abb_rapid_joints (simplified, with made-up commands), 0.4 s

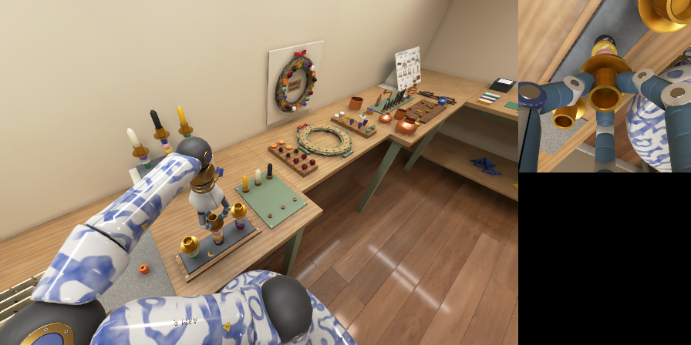R joints 105 -60 67 126 53 89 114, 366 7 160, 0 0 -100, -99 -14 0, 21, tips 0 -19 146, 17 9 146, -15 9 146. Torso joints 434. Base. Camera 7 102 683, 58 -43 -69, -60 -80 0
MoveAbsJ [105.3,-59.8,66.6,126.3,52.5,88.7,114.3], v10, fine, tool0;
g_MoveTo 21.0;
Set_thumb [0.0,-18.5,146.2];
Set_index [16.8,9.3,145.5];
Set_middle [-15.0,9.4,145.7];
Set_torso [433.6];
Set_base [0.0,0.0,0.0];

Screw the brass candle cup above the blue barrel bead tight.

MoveAbsJ [106.4,-62.0,65.8,126.4,53.5,91.0,123.8], v30, fine, tool0;
g_MoveTo 24.9;
Set_thumb [0.0,-20.6,145.8];
Set_index [19.1,11.0,146.0];
Set_middle [-16.6,10.7,146.1];
Set_base [-0.1,0.0,0.0];
